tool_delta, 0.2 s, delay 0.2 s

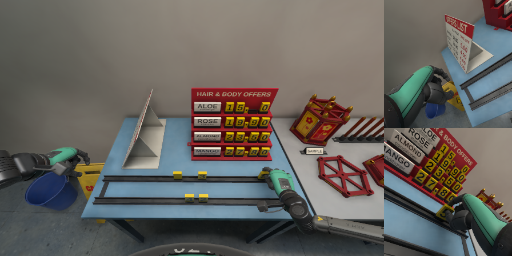R 313 623 302, 4 90 43, 8 -44 90, 0, tips 19 59 115, 22 79 126, 5 36 72, -10 40 66, -22 39 59. L -378 483 263, 0 100 0, 0 0 -100, 5, tips 15 -39 124, 21 -82 125, 6 -37 72, -10 -40 66, -22 -39 60. Base. Head 0 46. Camera 669, 0 72 69, 100 0 0

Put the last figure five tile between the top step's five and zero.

R502529471t501511492i499492499m500500500r500500500l500500500 L500500500500500500499t500499499i500500500m500500500r500499499l500500500 B500500500
